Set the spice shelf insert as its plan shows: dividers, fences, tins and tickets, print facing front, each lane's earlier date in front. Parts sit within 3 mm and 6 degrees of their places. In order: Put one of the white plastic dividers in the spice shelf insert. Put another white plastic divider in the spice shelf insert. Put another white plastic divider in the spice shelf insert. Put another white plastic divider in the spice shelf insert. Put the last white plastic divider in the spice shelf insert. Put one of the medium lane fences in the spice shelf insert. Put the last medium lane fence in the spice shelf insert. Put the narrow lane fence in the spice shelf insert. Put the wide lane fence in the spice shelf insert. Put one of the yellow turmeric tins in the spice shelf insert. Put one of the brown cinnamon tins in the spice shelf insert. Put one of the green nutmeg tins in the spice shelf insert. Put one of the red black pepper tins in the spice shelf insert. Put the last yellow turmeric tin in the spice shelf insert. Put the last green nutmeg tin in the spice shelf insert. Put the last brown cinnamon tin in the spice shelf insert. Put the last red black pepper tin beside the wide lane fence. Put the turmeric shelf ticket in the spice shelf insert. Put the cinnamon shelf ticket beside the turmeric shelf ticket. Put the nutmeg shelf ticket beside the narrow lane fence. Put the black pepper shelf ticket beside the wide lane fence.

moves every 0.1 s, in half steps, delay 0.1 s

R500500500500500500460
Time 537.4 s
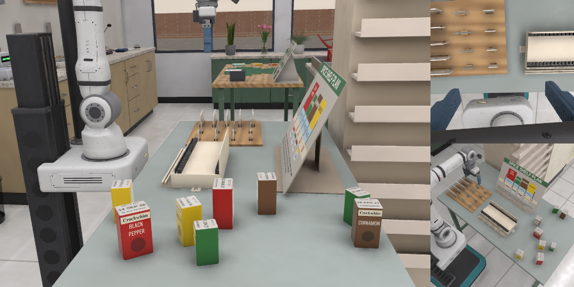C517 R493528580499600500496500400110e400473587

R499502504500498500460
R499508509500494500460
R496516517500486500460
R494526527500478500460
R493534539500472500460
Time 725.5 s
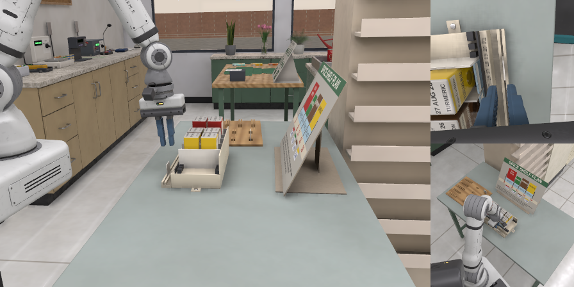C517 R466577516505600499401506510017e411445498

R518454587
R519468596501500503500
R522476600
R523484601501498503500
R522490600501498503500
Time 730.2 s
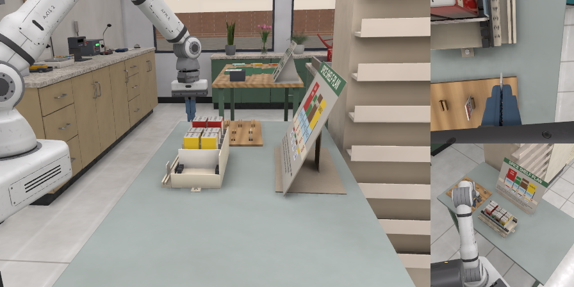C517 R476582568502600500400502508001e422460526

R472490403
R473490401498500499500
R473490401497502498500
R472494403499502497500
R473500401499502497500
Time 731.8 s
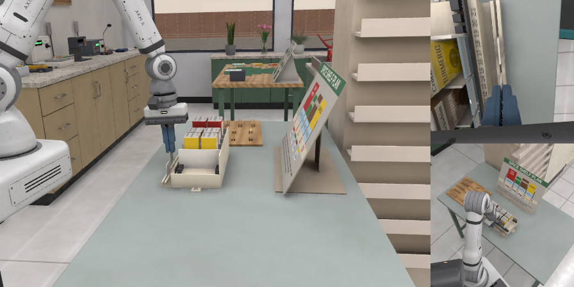C517 R466591520505600499401505510001e420451504

R502514501499502497500
R502516501
R500516500500500500500
R500514500
R498512499
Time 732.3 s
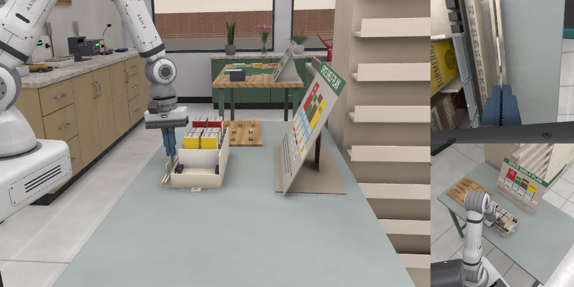C517 R466595520506600499401506510001e423453506

R498510499
R498510499
hold
hold
hold
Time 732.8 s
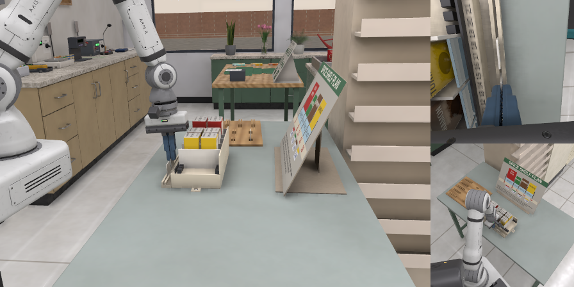C517 R466597520507600499401507510001e425454506

R500500500500500500511
hold
hold
R500500500
R500494500
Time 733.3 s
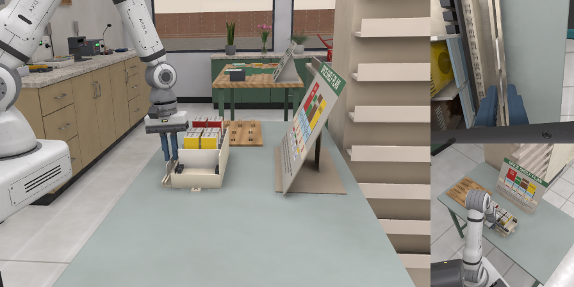C517 R466597520507600499401507510012e425454506

R500484500
R500464500
R501442503
R508424510
R520412521501500503500
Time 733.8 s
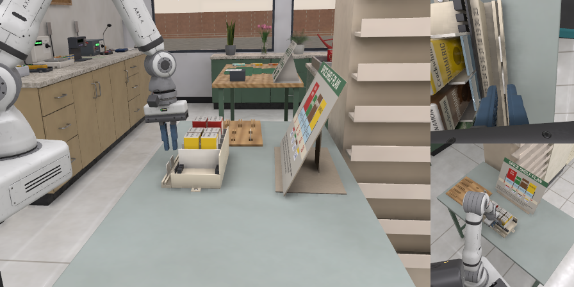C517 R467583521506600499401507511012e416448503

R534414535
R547428552
R558446564499498502506
R565462571
R568474573501500503500
